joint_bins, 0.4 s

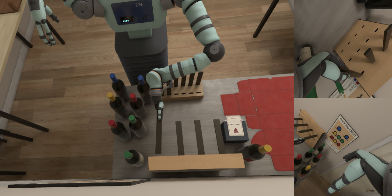R joints 11 143 31 106 157 -87 65, 329 -238 686, 0 0 -100, 100 0 0, 81, tips 13 -10 103, 18 89 104, 3 90 105. L joints 65 38 -85 106 25 -93 -53, 551 93 306, 97 -3 26, -26 -3 97, 5, tips 12 -28 105, 17 -44 106, 3 -47 105. Torso joints 404. Base. Camera 797 129 1140, -39 -10 -91, 2 99 -12

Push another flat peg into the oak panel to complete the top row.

128 128 128 128 128 128 128 255 128 128 128 128 128 128 128 128 128 129 127 128 125 128 130 127 0 128 128 128 128 128 128 128 128 128 128 128 128 128
